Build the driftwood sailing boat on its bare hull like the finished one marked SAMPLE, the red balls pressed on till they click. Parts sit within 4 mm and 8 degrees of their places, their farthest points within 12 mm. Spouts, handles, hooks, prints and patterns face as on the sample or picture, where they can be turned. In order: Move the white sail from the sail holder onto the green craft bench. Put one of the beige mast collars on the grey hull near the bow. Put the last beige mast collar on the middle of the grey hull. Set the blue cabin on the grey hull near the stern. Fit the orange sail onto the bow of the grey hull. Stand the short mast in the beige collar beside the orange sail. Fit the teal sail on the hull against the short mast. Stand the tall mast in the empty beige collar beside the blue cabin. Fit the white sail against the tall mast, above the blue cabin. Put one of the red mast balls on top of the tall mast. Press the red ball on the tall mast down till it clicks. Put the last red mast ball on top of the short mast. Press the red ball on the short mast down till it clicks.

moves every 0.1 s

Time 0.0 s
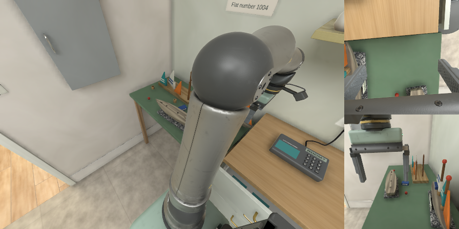C545 R589600346500600500424500435110e521521289 E459545

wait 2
R499500501 B500500498
R498500502500499500500 B500500496
R497500503 B500500495
R496500503500499500500 B500500494
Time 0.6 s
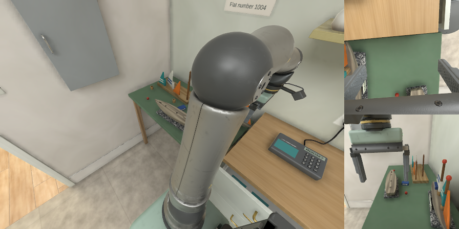C545 R588600347500600500425500434110e521521289 E459545

R495500504500498500500 B500500492
R494500504500498500500 B500500490
R493500505500498500500 B500500489
R492500506500497500500 B500500488
